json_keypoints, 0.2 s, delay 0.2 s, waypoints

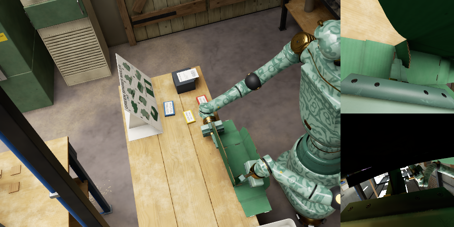R 587 -74 849, 7 98 -17, -99 9 7, 3. L 549 139 839, 35 -30 -89, -12 -96 27, 0. Base. Camera 882 823 2316, -7 -63 -78, -95 29 -15
{"right": {"points": [578.6, -191.8, 869.2, 598.7, -74.9, 848.1, 576.0, -72.9, 849.7]}, "left": {"points": [507.6, 174.0, 946.0, 548.2, 129.1, 842.0, 550.6, 148.2, 836.6]}, "base": [0.0, 0.0, 0.000]}

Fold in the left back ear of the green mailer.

{"right": {"points": [577.9, -192.0, 866.4, 598.0, -75.3, 844.7, 578.2, -73.3, 846.0]}, "left": {"points": [513.1, 125.2, 946.4, 563.1, 96.1, 840.7, 565.6, 116.3, 838.3]}, "base": [0.2, 0.3, 0.000]}
